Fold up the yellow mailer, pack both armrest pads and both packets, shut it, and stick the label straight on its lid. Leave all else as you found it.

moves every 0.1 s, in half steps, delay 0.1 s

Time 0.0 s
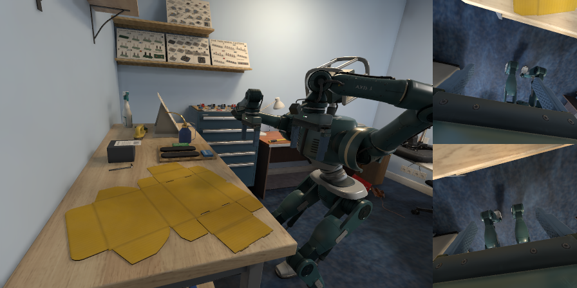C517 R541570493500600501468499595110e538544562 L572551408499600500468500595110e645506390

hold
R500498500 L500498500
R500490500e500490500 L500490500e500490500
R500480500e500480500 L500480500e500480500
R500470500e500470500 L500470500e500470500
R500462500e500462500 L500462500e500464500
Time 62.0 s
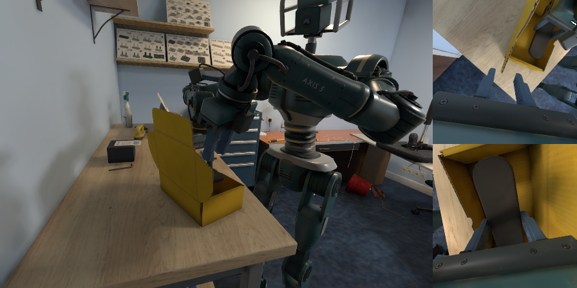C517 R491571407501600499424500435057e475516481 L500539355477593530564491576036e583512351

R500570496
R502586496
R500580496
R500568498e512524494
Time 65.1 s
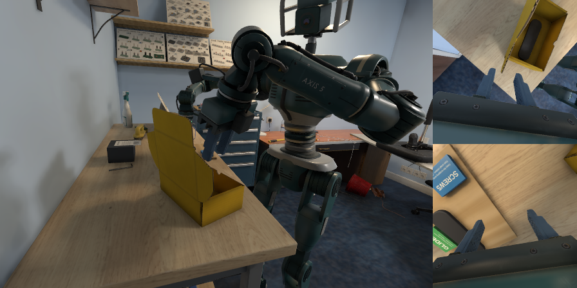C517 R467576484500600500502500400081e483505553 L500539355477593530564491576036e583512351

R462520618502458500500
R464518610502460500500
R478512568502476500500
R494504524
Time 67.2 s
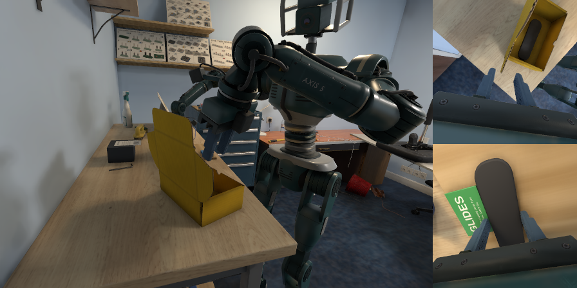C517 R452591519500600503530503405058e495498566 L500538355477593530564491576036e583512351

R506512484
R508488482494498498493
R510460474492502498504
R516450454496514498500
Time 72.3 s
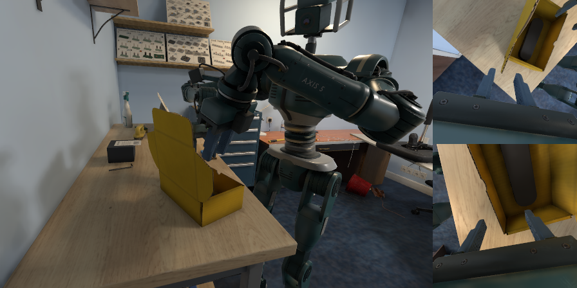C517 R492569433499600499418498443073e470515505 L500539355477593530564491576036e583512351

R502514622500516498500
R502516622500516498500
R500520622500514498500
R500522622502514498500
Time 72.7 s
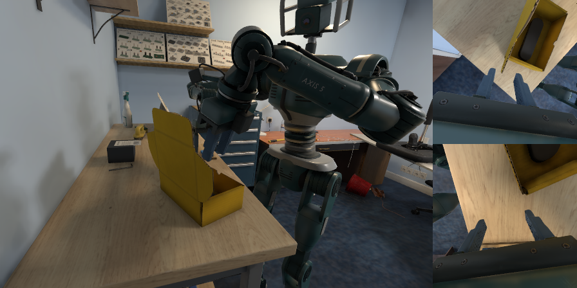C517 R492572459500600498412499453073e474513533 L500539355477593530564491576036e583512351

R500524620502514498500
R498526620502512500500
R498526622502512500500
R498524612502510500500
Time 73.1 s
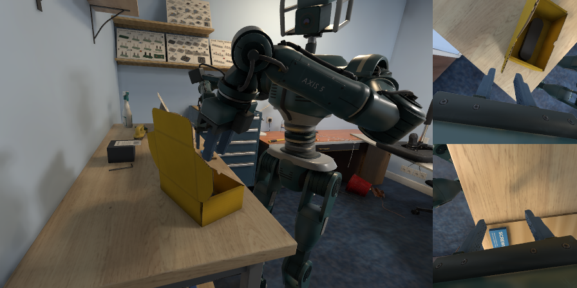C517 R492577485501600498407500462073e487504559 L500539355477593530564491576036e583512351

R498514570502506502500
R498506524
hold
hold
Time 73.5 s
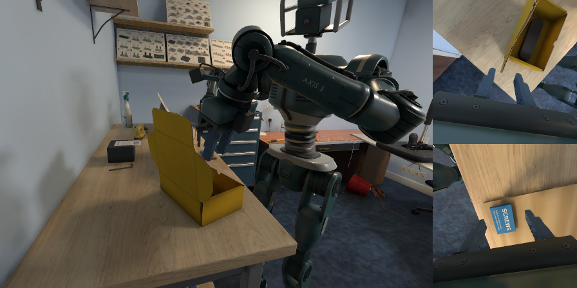C517 R492580501500600499406500467073e499495570 L500538355477593530564491576036e583512351

R502530524500502498500
R502560546500504500500
R500564536
R500548512500502500469
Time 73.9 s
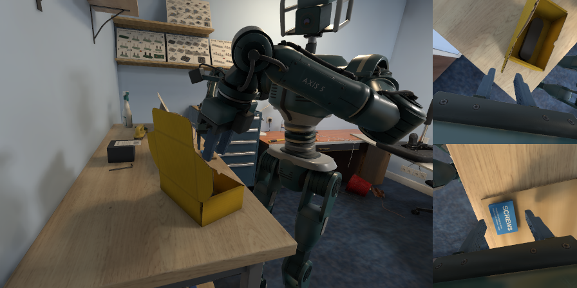C517 R492586505500600499405500468073e500494570 L500539355477593530564491576036e583512351

R500526500
hold
hold
hold
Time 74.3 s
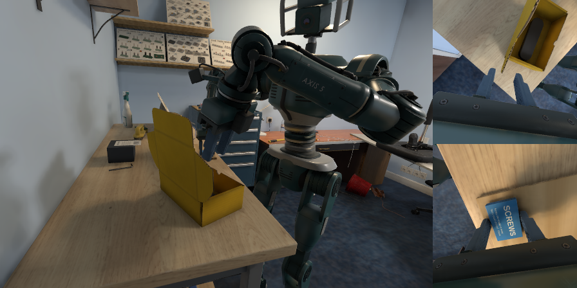C517 R492593507501600499405500469051e498496569 L500538355477593530564491576036e583512351

hold
R498498498
R498472496
R496446488500498500504
R484450452502496498500
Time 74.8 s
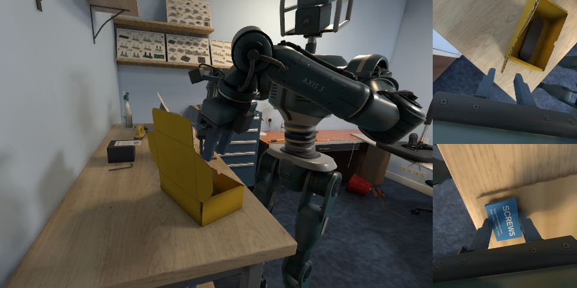C517 R492590506500600499405500469049e499495570 L500539355477593530564491576036e583512351

R470468414502494496500
R462476388500492496500
R466476380500490498500e420554408
R476470378500488498500e426546398
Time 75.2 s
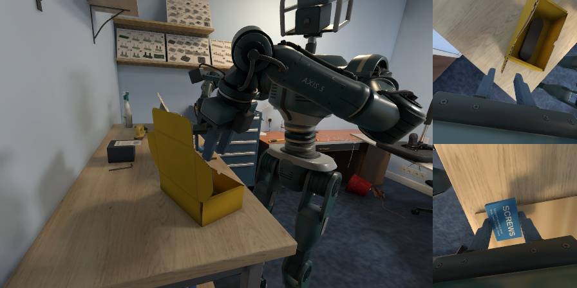C517 R486582491503600500406502465049e490503561 L500539355477593530564491576036e583512351

R480462378500486500500e434532390
R492462378500484500500e444526388
R500460378498484502500
R508464378498482502500
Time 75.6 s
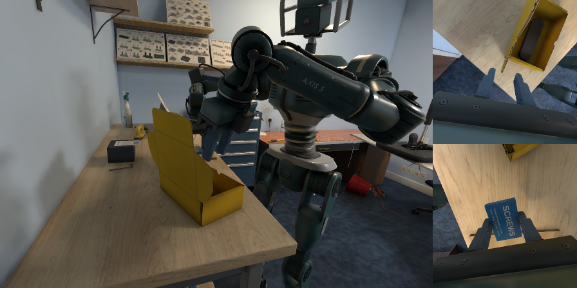C517 R482575464503600501411503455049e475510538 L500539355477593530564491576036e583512351

R512470378498482502500
R510482374498482502500
R508496372498482502500
R506508372498484502500
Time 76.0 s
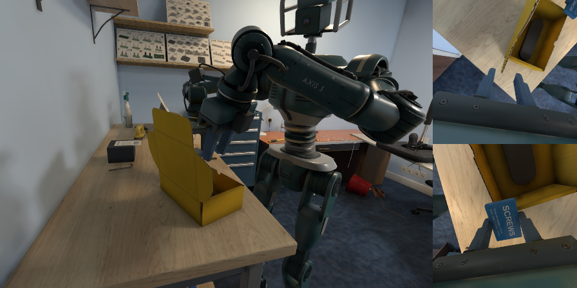C517 R484569438502600501417502444049e469513511 L500539355477593530564491576036e583512351

R502516382498486502500
R500512428498490502500
hold
R498502500
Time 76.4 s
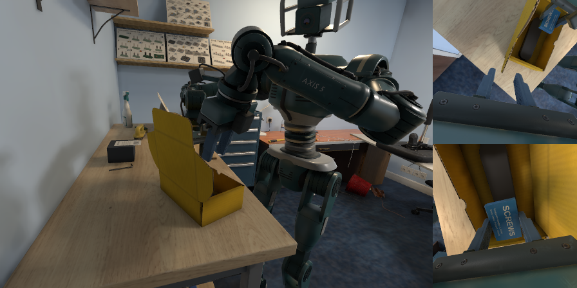C517 R485571414501600501424501435049e472515488 L500539355477593530564491576036e583512351

hold
R498508500
R496544506e502514506
R492582510e506530510
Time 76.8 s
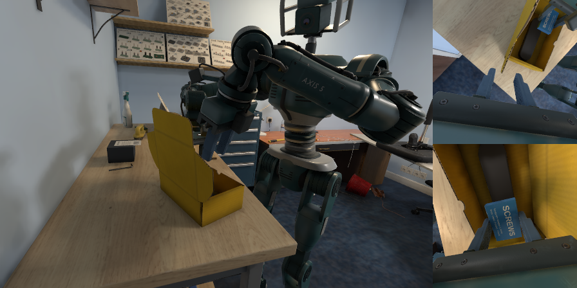C517 R485572414500600500424500435049e472516488 L500539355477593530564491576036e583512351

R494582508e508532508
R498558502498502500514e506522504
R500530500498502500513e504512500
R500510500500500500500
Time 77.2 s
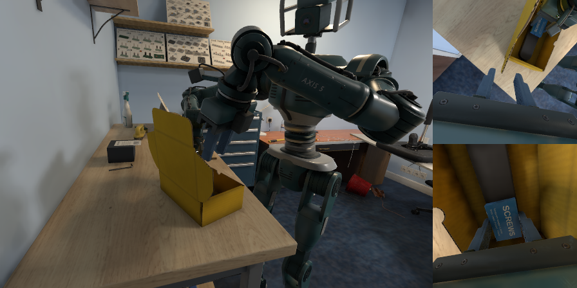C517 R484587416501600499424500436052e474521490 L500539355477593530564491576036e583512351

R500500500
hold
hold
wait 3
R500450500
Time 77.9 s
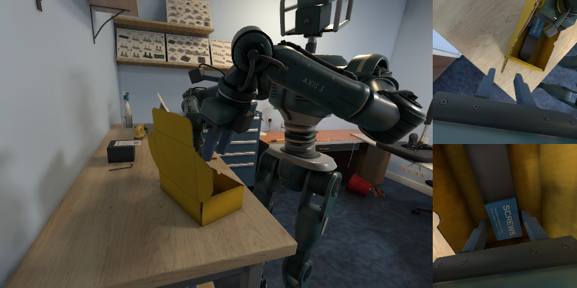C517 R484588416501600499424500436062e474522490 L500539355477593530564491576036e583512351

R498402506500498500516
R492404528500492500500
R484436558500486502500
R474470590500476502500
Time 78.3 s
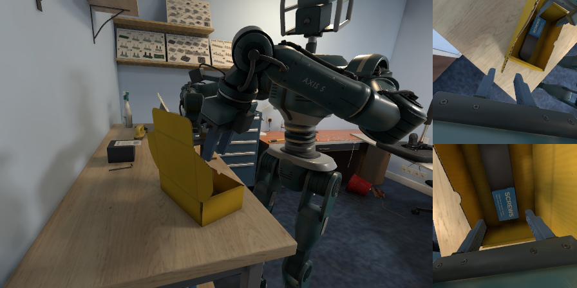C517 R483572420500600499426500433078e471516493 L500539355477592530564491576036e583512351

R466494612500468502500
R466506620500466500500
R466508622502464500500e510478622
R466510622502462500500
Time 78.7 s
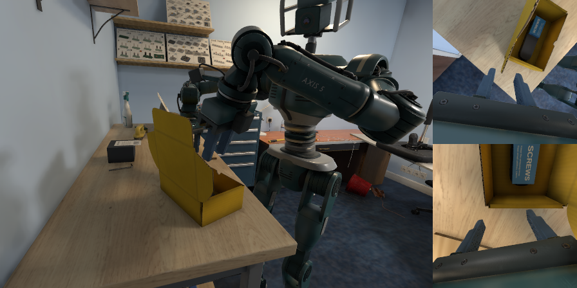C517 R476570444500600499444499417078e470512516 L500539355477593530564491576036e583512351

R466512622502462500500
R466514622502462498500
R466514622502462498500
R468516622502460500500
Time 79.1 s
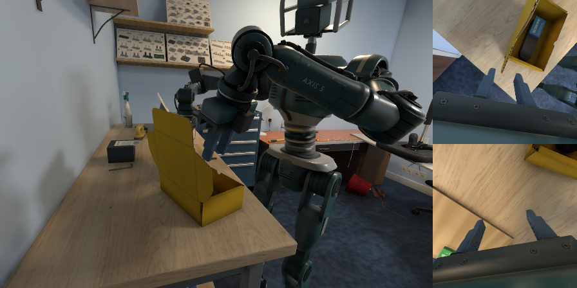C517 R468573470501600499469499405078e476507541 L500538355477593530564491576036e583512351

R468516622502460500500
R468514622502460500500
R466514622502460500500
R468516622502460500500
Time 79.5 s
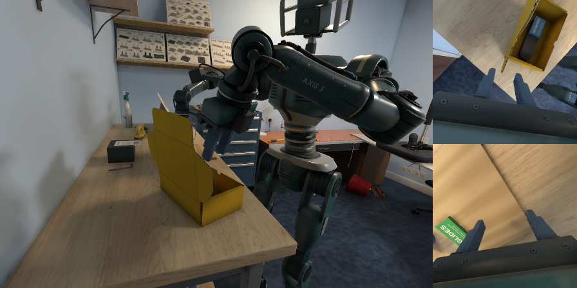C517 R461576496501600500499500400078e489501560 L500539355477593530564491576036e583512351

R468516624502462500500
R468514622500464500500
R468512614500466502500
R480506572500478502500
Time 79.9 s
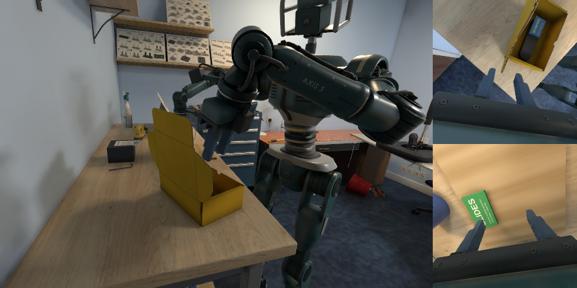C517 R455579523501600500526500403078e500494571 L500539355477593530564491576036e583512351

hold
R500500500
hold
R502506502
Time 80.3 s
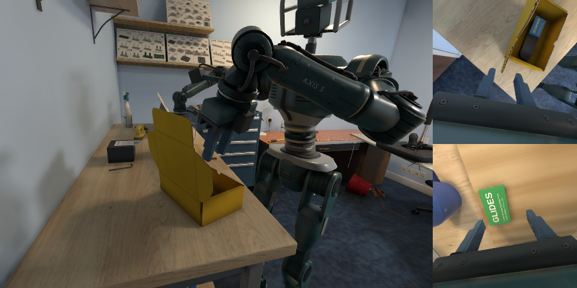C517 R453580529501600500532500405078e504492573 L500539355477593530564491576036e583512351

R504532518500502500500e500510502
R508558530500504500500
R504560522
R502548510502502500469
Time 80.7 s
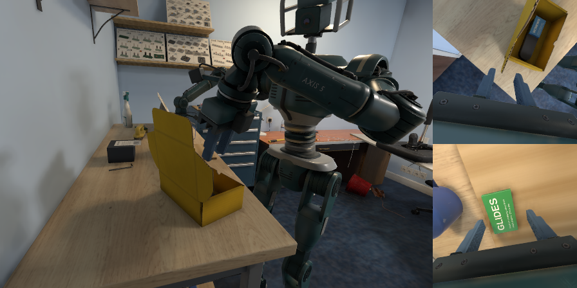C517 R454588533501600500530500405078e504494573 L500538355477593530564491576036e583512351

R500526500
hold
hold
hold
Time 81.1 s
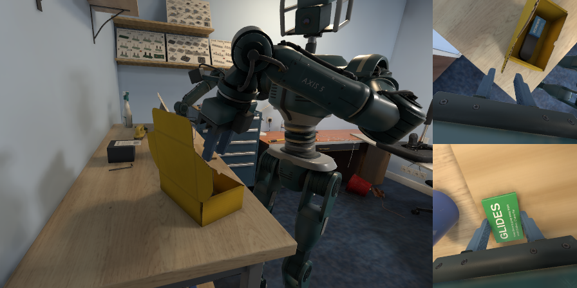C517 R454593533501600501530501405055e501495571 L500539355477593530564491576036e583512351

hold
R500494500
R502468498
R504444486498504500500
R518448448500514500500
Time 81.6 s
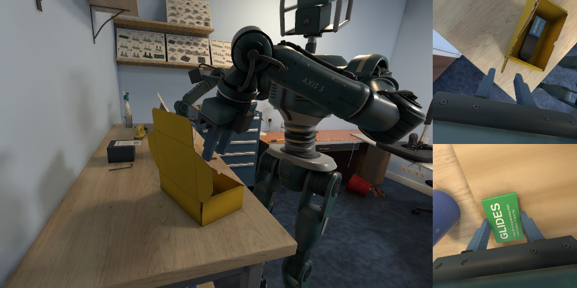C517 R454590533501600501530501405054e503494572 L500539355477593530564491576036e583512351

R530466408500524500500
R536476384500530500500
R540478376500532498500
R542480374500532498500
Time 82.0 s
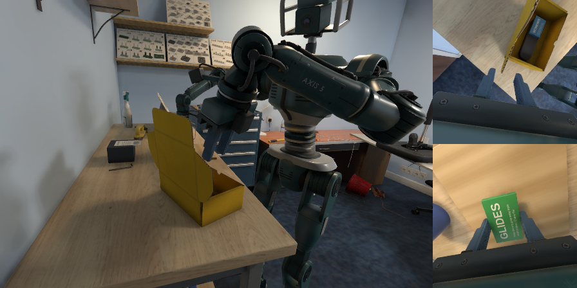C517 R460581516500600501514501401054e500495570 L500539355477593530564491576036e583512351

R542480374500532500500
R540480374500532500500
R540478374498530500500e434532418
R542480376498530500500
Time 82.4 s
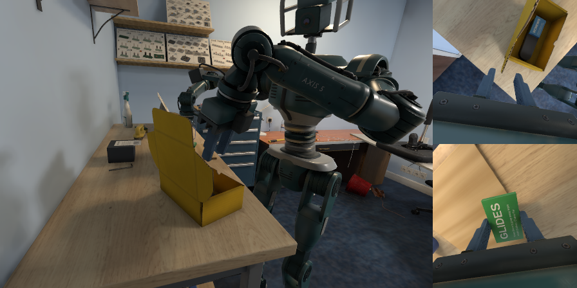C517 R469577489501600501491502400054e487503558 L500539355477593530564491576036e583512351

R542480376498530498500
R542484374498530498500
R540484374500530500500
R540486374500530500500e466518372
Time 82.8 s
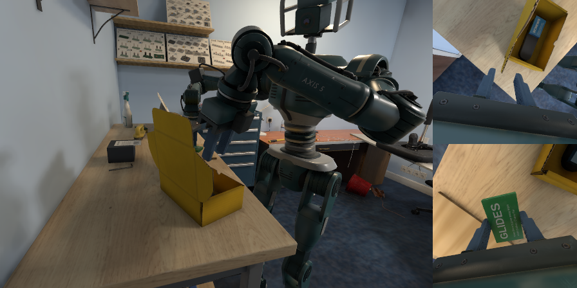C517 R477573462501600501469501405054e474509536 L500539355477593530564491576036e583512351

R542488374498530500500
R542492374498530500500
R542494374498530500500
R542496374498532500500
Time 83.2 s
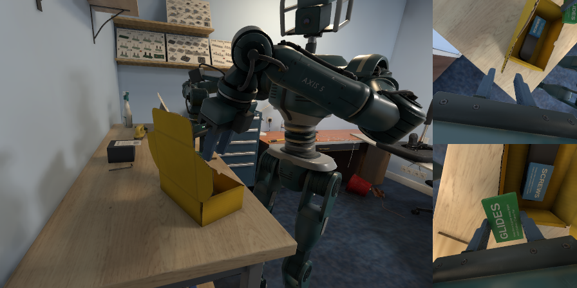C517 R486570435501600501449501414054e469513508 L500539355477593530564491576036e583512351

R542500374498532500500
R542506376498534500500e538506376
R538508384498532500500e544500388
R524506428498520500500
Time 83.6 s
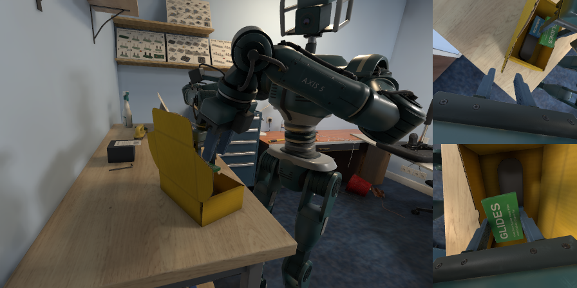C517 R495570408501600500430501429054e475516480 L500539355477593530564491576036e583512351

R508502476
hold
R496500502
hold
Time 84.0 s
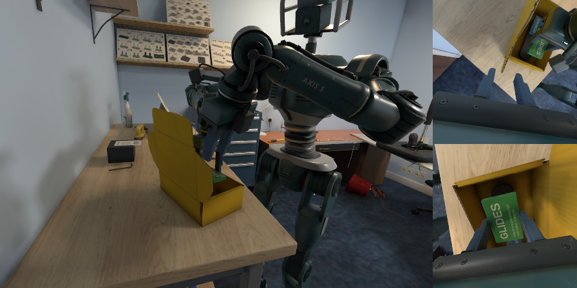C517 R498571399501600499423500436054e479516471 L500538355477593530564491576036e583512351

R500508498
R500546498
R500582498
R500580500
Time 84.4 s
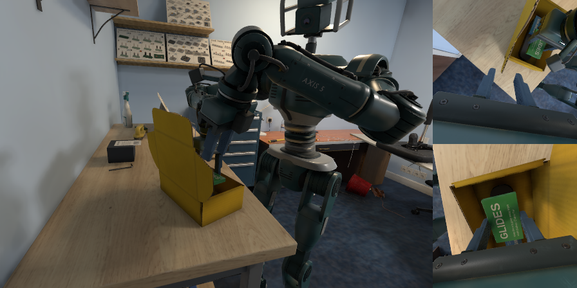C517 R498575398501600499424500436054e480518471 L500538355477593530564491576036e583512351

R500556500500500500514
R500530500500500500513
R500512500
hold
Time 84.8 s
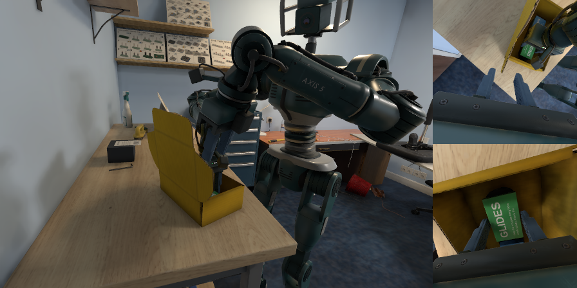C517 R498588398501600500424501436063e482524471 L500539355477593530564491576036e583512351

hold
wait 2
R500450500 L496514504500500498500
R498404502500500500469 L490526508
R486398516496500496500e470450524 L492520508502498498500
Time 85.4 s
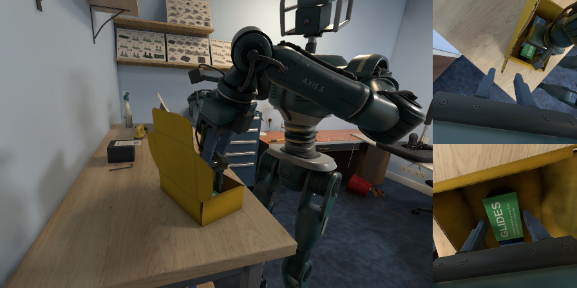C517 R498585398501600500424501435067e481522471 L500540355478593530564491576036e582512351

R476416538492500492500
R476432566482504482500 L500500500500500500500
R482446588472510472500 L500498500
R478452596464514464500
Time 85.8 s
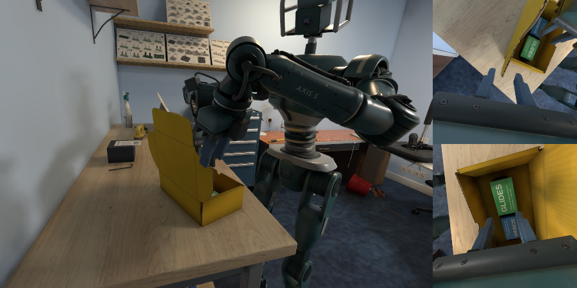C517 R494565406507599492423501436036e474515483 L499542356478593531563489577036e581513352

R468452588460514462500
R440458568460514466500
R412468548464514470500
R392476530472510474500
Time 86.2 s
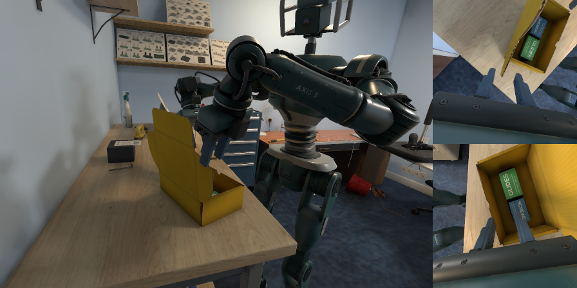C517 R487555424530588463417504444036e471517518 L499542356478593531564490577036e581513352

R386484516478508480500
R384490506482506484500e498500492
R384492502486504488500
R384494498488504490500
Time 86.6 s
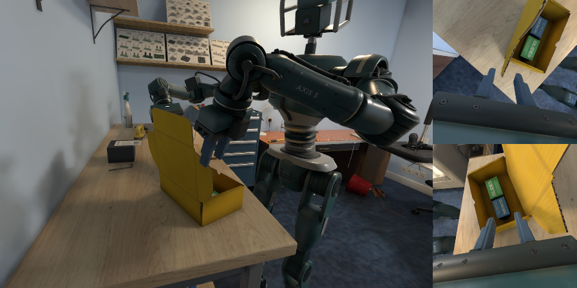C517 R463551428540574446415509448036e473518525 L499542356478593531563490577036e581513352

R392496496490504492500
R432498496494502496500
R476500498
hold
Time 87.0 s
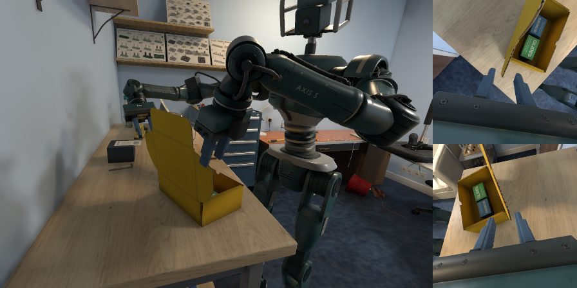C517 R441550428544567440414510449036e471518513 L499542356478593531563490577036e581513351

hold
R506518488502500498494 L496522510500498498494
R512534478502496498500 L494544520502496498500
R520538474502496498494 L494552522502498498494
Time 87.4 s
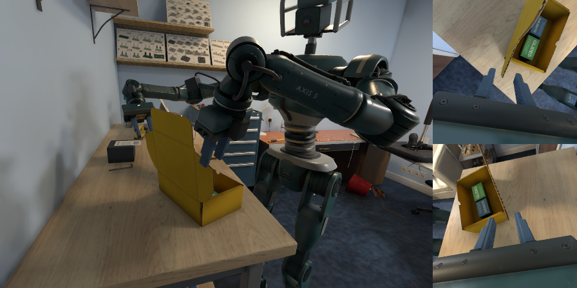C517 R441551427544567440414510449031e471518512 L499544357478593530563489577032e581514352

R524528478 L496542518
R518516488500500500494 L498524512498500500494
hold
R500500500500502500494 L500500500500500500494
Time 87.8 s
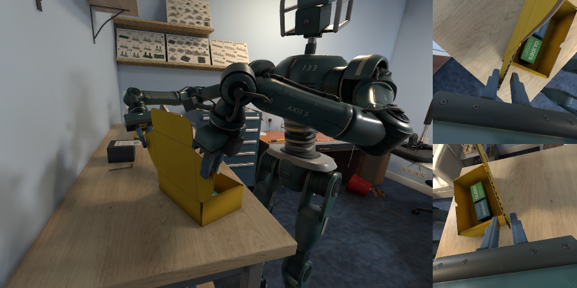C517 R446557422545567442416512448019e472521510 L498552361479593531562489577020e582519353

L500500498
R500500500500500500496 L500500500500500500495
hold
R500500500500500500497 L500500500500500500497
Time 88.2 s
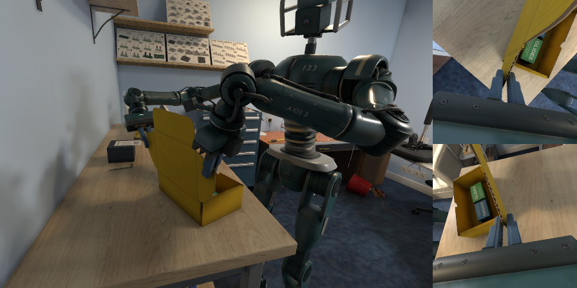C517 R446558422545567441415512448009e472522510 L498552361479593530562489577010e582519353

hold
R498500500500500500497
hold
R498500500 L500500498500498500497
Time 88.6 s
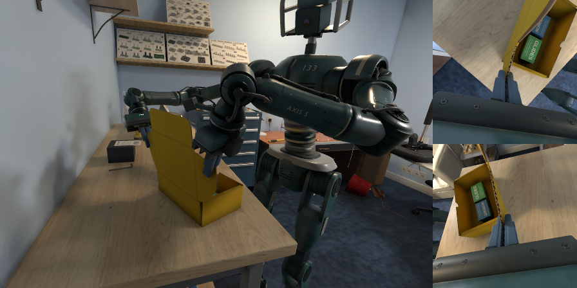C517 R446557422546567442416512448003e472522510 L498552361479593531562489577003e581519353

R500500502500504502504 L502500500500496498500
R508500508500522506500 L510500510494478496500e520498490
R520498516500544510500 L520500522488458494504
R528500518500560510500e520488618 L524500530486444492500
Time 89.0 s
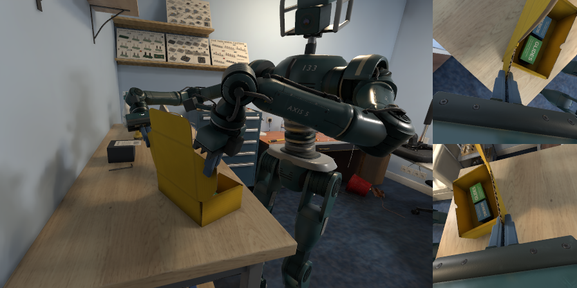C517 R447557423541568439412511453002e472522514 L498552361477593528557490582002e583519352

R528500516498566510500 L520500530488436492500
R528500510498562508500 L512502528492436494500
R526502506498558508500 L510502526494440494500
R524504504496556508500e516506530 L508502524496444494500
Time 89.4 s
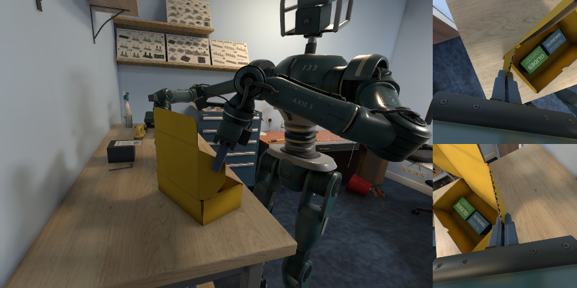C517 R453557426505569428400504496003e476519536 L502552368472596508516497599003e588521351

R524504502496556506500e514526512 L504504524496444496500
R524506498496558506500 L502504524498442496500
R524506496494562506500 L500504526498438498500
R522508494494564506500 L498504526500436500500
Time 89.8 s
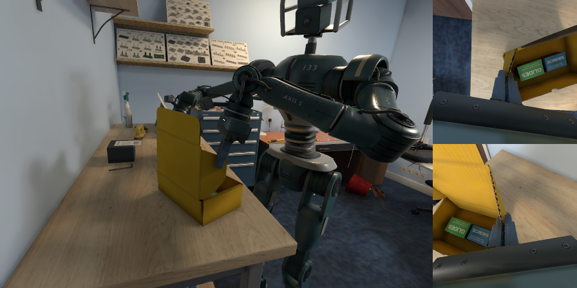C517 R459557426472566430407500537003e479522539 L503552373474596493475500597003e584522353

R520508494492560506500 L498506524500440502500
R518510494490556506500 L500508524500446506500
R516514498486548510500 L502510522498454512500
R516516502484538514500 L506514520494464516500
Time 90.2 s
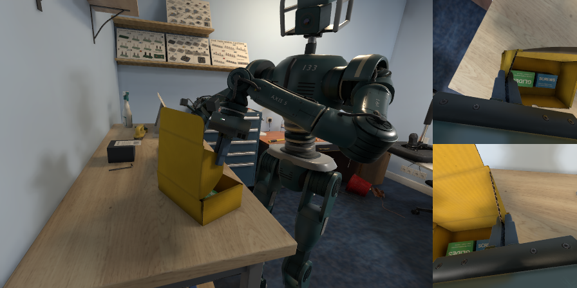C517 R464558424442558443431501572003e482537528 L502553379477595481436500577003e579525357

R512520508482526516504 L512518518490476520504
R510522512482514520500 L516520516484488522500
R510524514482506522500 L518524516482494522500
R508524514482504522500e524516522 L518526514482498522500
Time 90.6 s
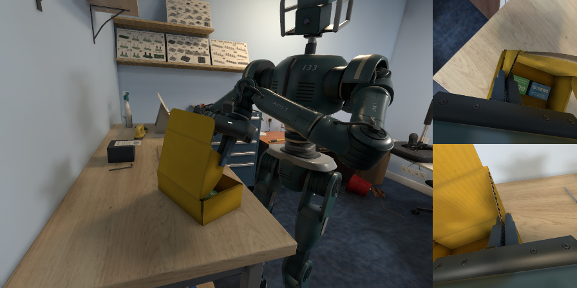C517 R468561425425541447444505583003e488546525 L504556383467588467424495565004e580530358

R506524514484502522500e520512520 L518526510482500520500
R504522512486500522500 L516526508482502518500
R502524512488498522500 L516526506482504518500
R502522512490496522500 L514526506482506516500
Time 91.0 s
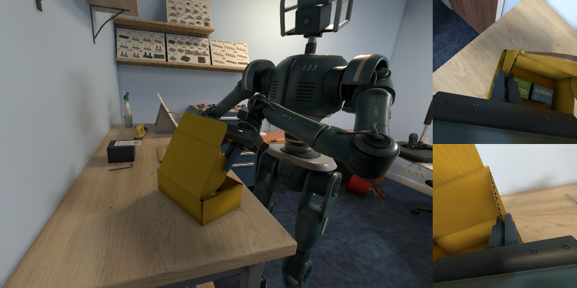C517 R470565427421519442443508581003e493550530 L508561386453576455426493566004e585534358

R500516508494498514500 L510518504490504508504
hold
hold
hold
